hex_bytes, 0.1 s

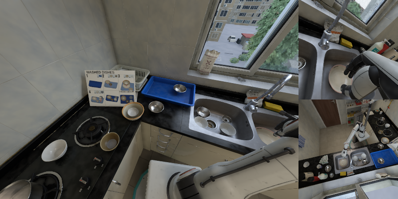R 824 594 301, 5 100 4, 83 -7 56, 33, tips 22 39 176, 33 94 178, 9 93 178, -14 57 94, -30 56 85. Base. Camera 1480, 0 71 71, 100 0 0

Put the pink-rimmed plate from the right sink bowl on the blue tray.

7AF83E9148017FE7F9C30800800800800800800800800800800800800800800800800800800
